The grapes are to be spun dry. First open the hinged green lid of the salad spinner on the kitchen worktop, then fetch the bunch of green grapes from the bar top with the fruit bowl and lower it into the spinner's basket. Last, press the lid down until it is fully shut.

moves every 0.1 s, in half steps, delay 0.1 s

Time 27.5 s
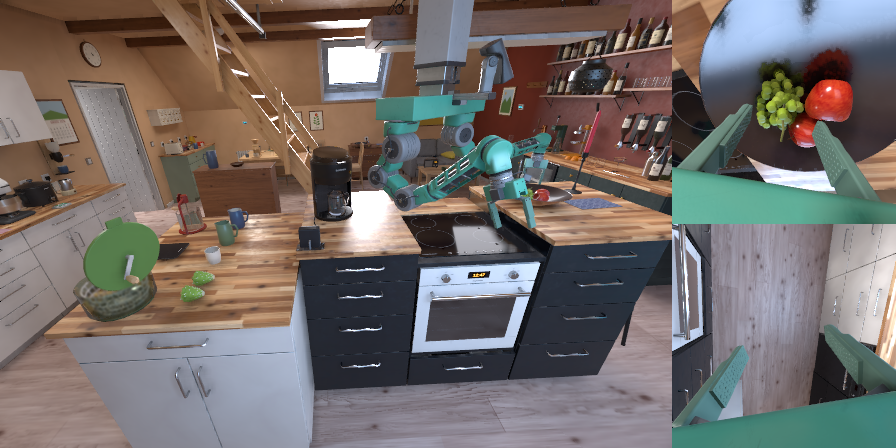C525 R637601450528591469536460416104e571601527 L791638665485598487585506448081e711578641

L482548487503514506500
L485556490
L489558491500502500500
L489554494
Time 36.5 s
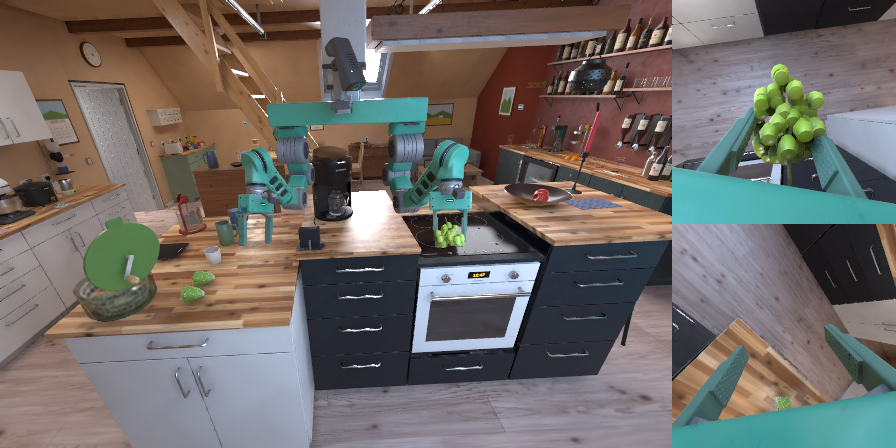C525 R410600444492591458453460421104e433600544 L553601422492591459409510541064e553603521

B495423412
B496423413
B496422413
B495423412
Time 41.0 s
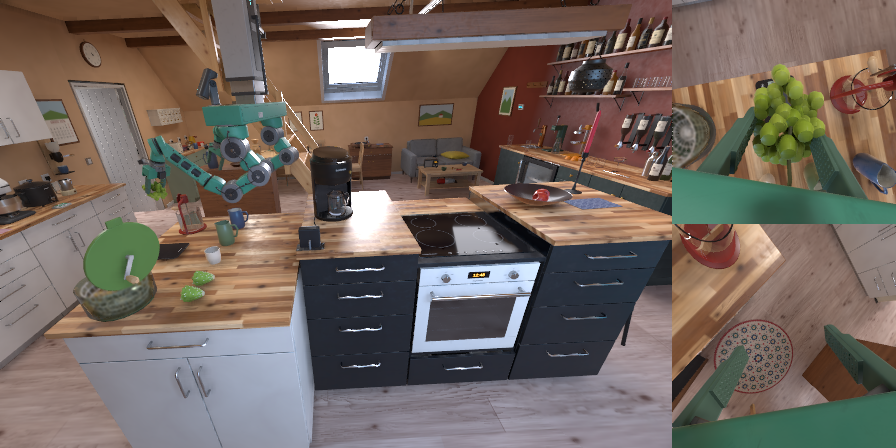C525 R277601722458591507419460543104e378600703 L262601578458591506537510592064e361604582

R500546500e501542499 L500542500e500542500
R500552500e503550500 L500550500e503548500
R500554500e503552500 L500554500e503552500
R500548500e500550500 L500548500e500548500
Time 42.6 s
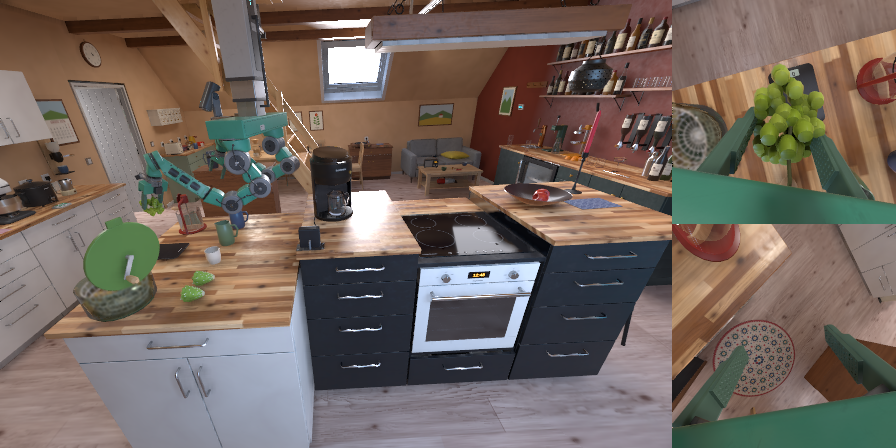C525 R277616722458591507419460543104e378615703 L262616557462592502544517588064e357617578

L501504385485512495500
L501506383485514493500
L499508384483516491500
L501508383483516491500
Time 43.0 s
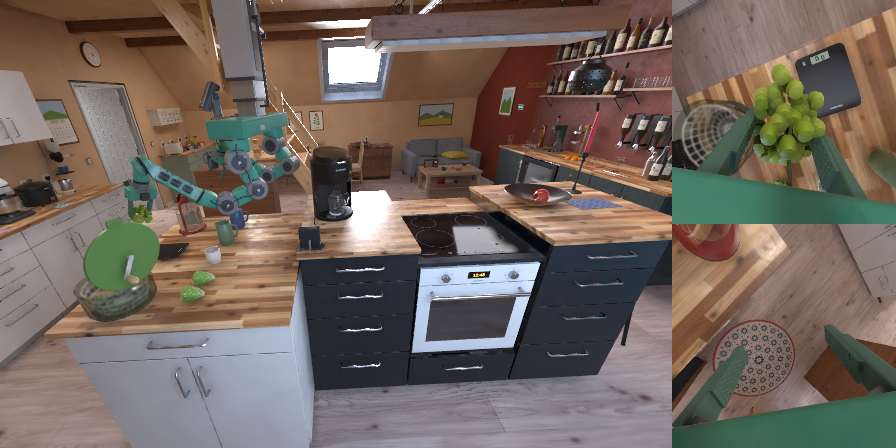C525 R277616722458591507419460543104e378615703 L262618534466594496554523581064e351615572

L501510385483516491500
L502514384483518488500
L501518383483520488500
L501522385483522486500
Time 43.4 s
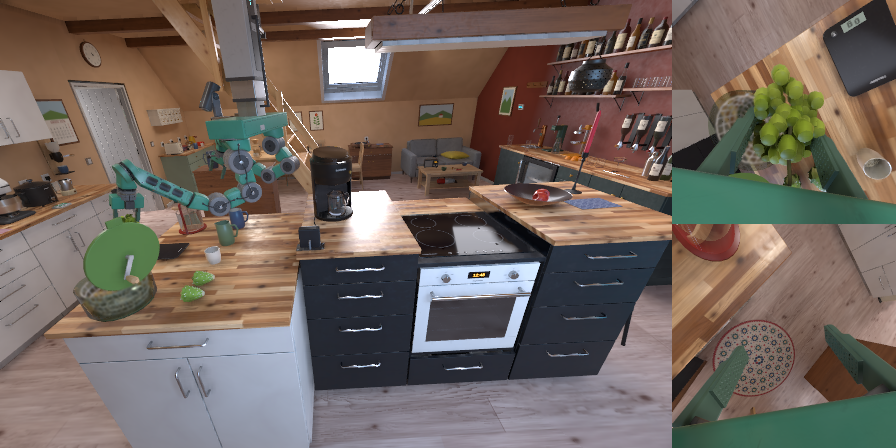C525 R277616722458591507419460543104e378615703 L263621511473596490566526571064e344614563

L502524390485522484500
L502530393483524483500
L503534397485526481500
L503540408486528480500
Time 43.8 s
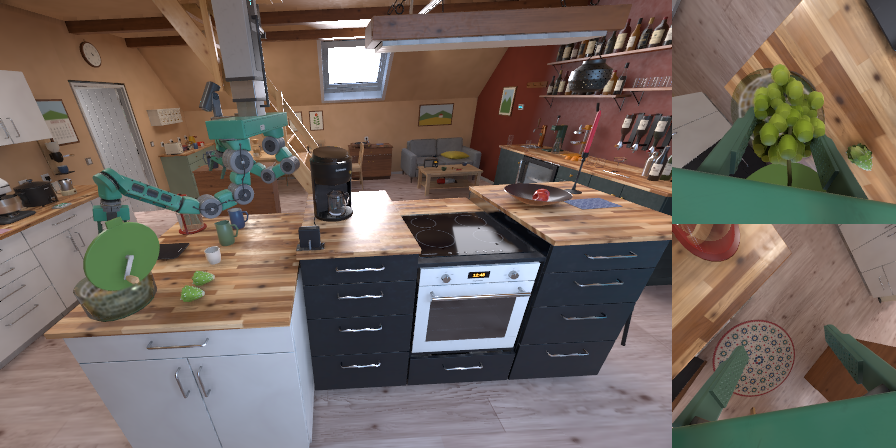C525 R277616722458591507419460543104e378615703 L264627489482597485579523556064e337612553

L503542417488528479500
L503546431491528479500
L504546443493528479500
L501528466495518486500
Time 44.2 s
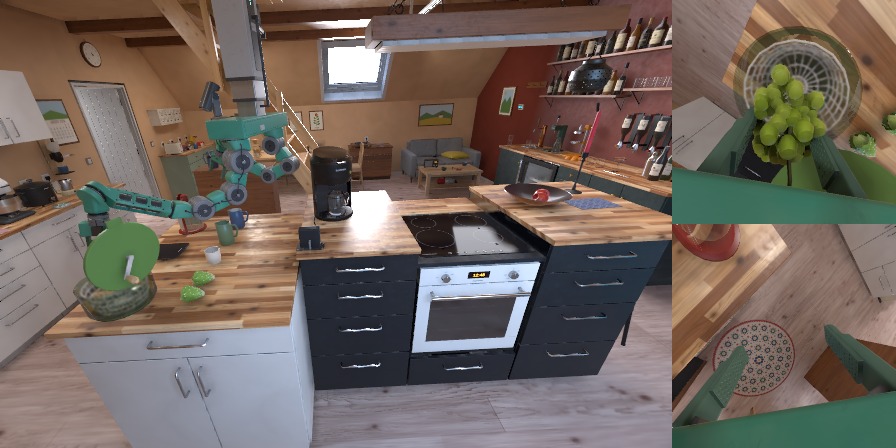C525 R277616722458591507419460543104e378615703 L265637475494598482592513538064e332611546

L500510486
hold
hold
hold
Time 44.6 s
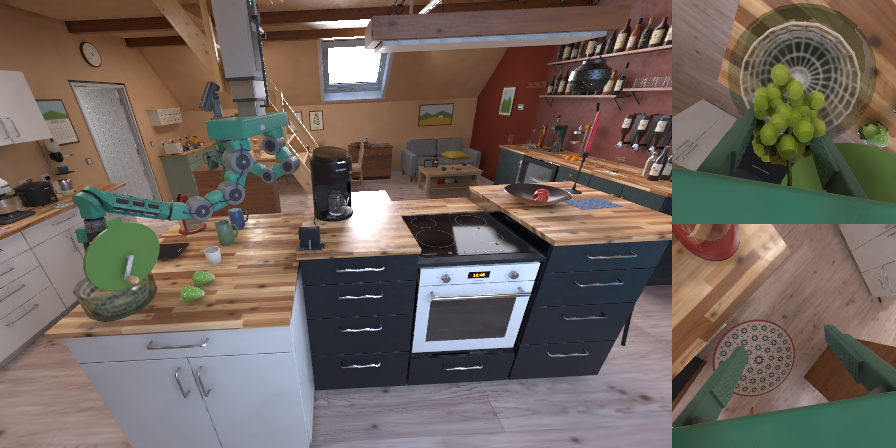C525 R277616722458591507419460543104e378615703 L265638473496598480593511535064e332611545

hold
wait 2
L499536499500502500500
L499576499
L501604501
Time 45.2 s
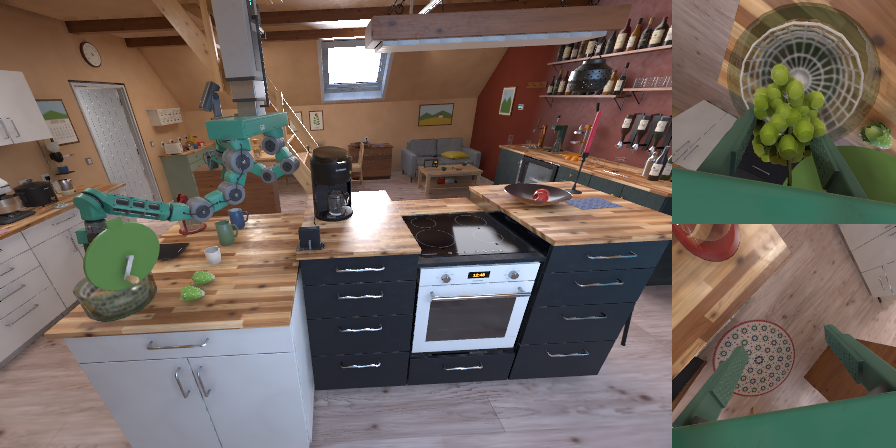C525 R277616722458591507419460543104e378615703 L264645473496598480593511534064e333614546

L501600501
L499596499e514538512
L500596500
L500586500
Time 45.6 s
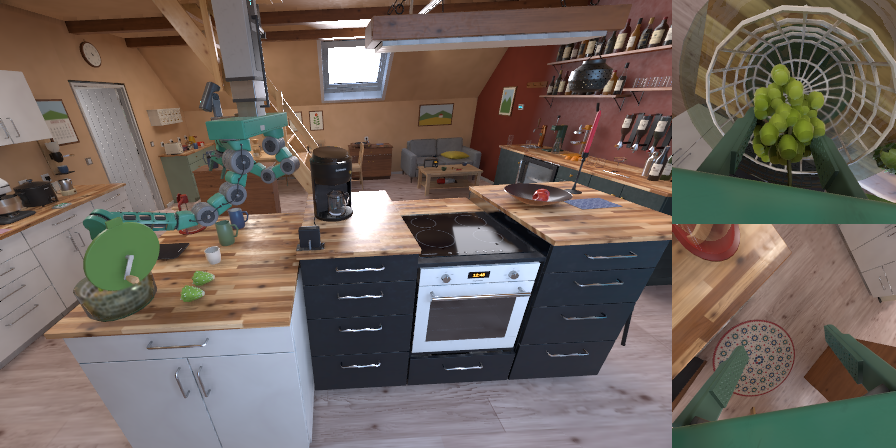C525 R277616722458591507419460543104e378616703 L265668473496598481593511534064e335622548

L500566500
L499550499
L500534500
L500518500
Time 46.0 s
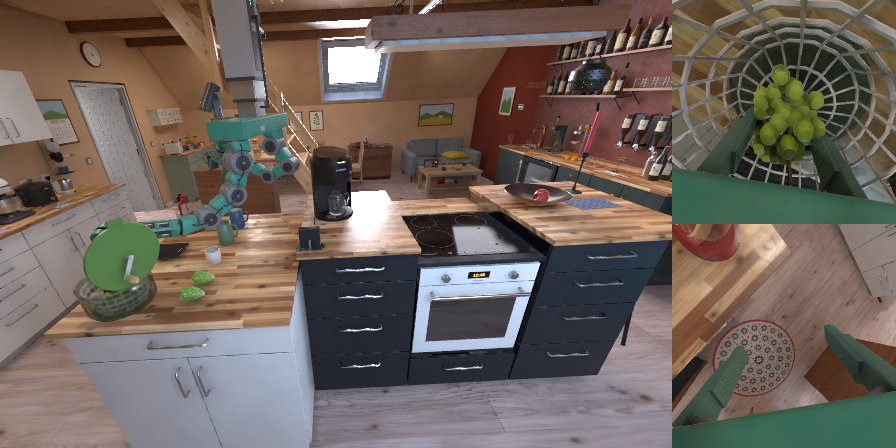C525 R277616722458591507419460543104e378615703 L265677473496598480593511534064e336624549

L499504499
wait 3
L500498500500500500518
hold
hold
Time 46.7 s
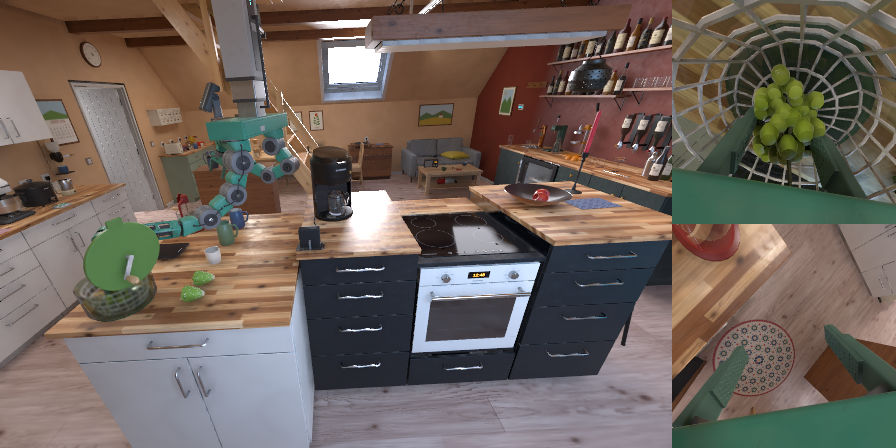C525 R277616722458591507419460543104e378615703 L265678473495598480593511534064e336624550

hold
hold
hold
hold
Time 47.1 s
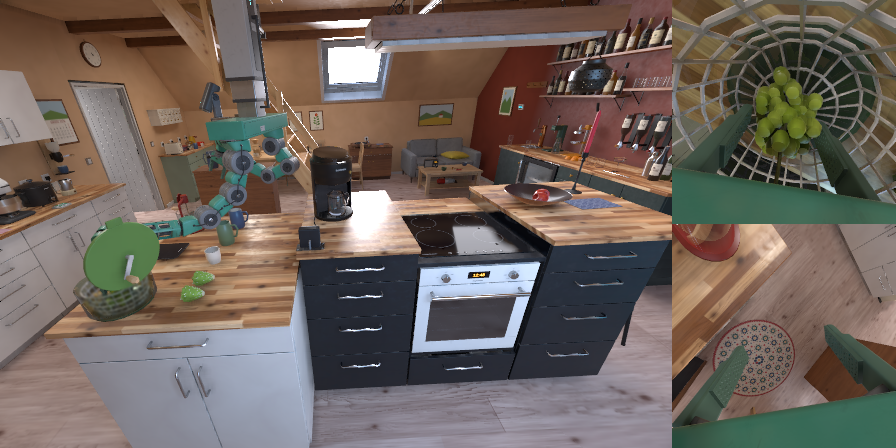C525 R277616722458591507419460543104e378615703 L264678473495598480593511534082e336624550

hold
L501488501
L503464506
L501436507
L501420510
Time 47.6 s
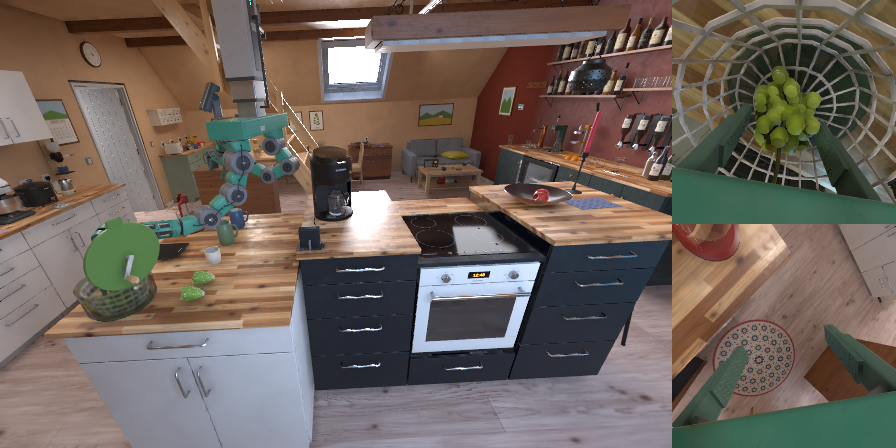C525 R277616722458591507419460543104e378615703 L265671474495598480593511534082e337623550

L501412507
L501406507
L501406504
L500404506
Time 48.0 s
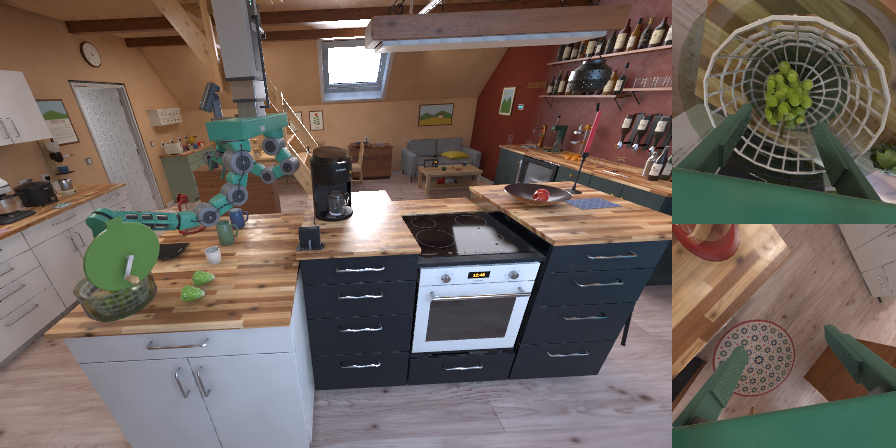C525 R277616722458591507419460543104e378615703 L265655475495598480593512534082e335619549

L501426504
L500460503
hold
hold
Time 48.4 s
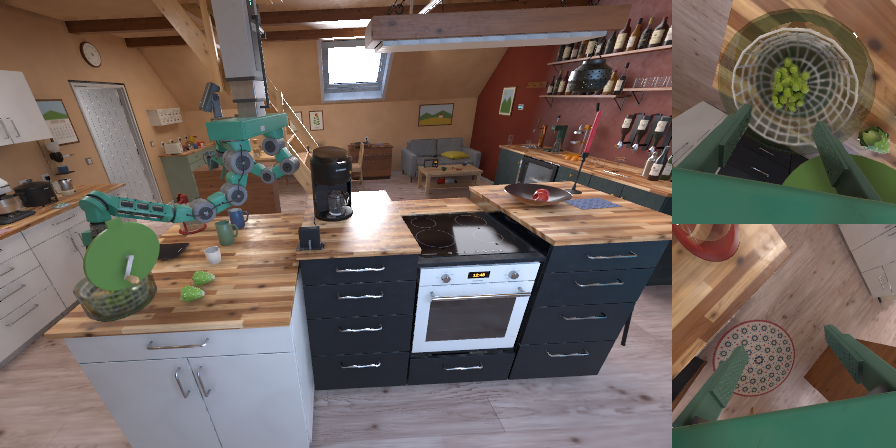C525 R277616722458591507419460543104e378615703 L265643476495598480593511534082e334615548

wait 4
L503502500
hold
hold
hold
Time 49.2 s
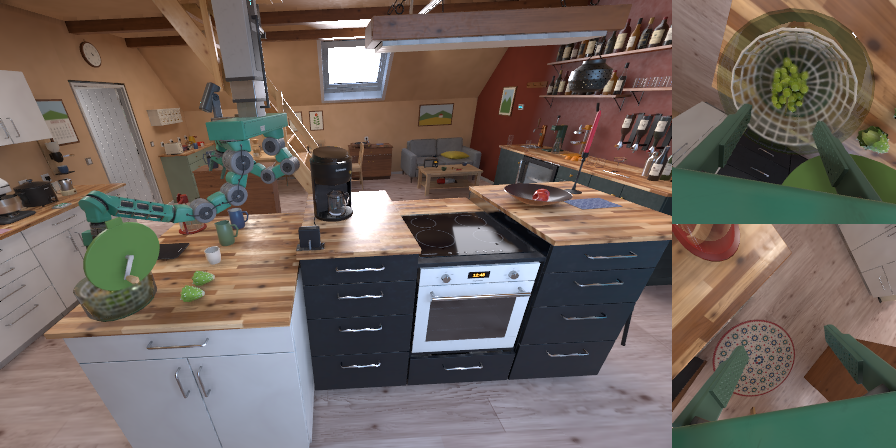C525 R277616722458591507419460543104e378615703 L266643476496598480593511534082e334615548

L513456507499502504460e506500500
L527412513500502508460e513490502
L535386516498502513460e516482499
L538390516500502511500
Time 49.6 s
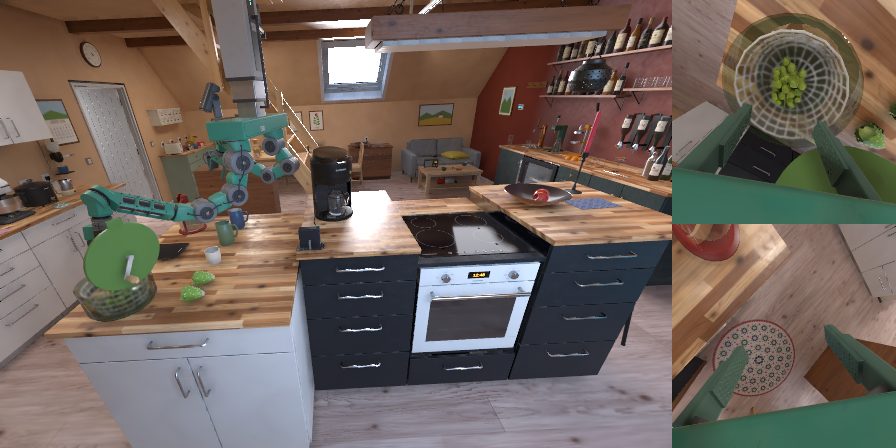C525 R277616722458591507419460543104e378615703 L270629478490597479593517533082e336613548

L542394515500504511500
L546392514498504513460
L552396508498502513460
L556400507498502516460
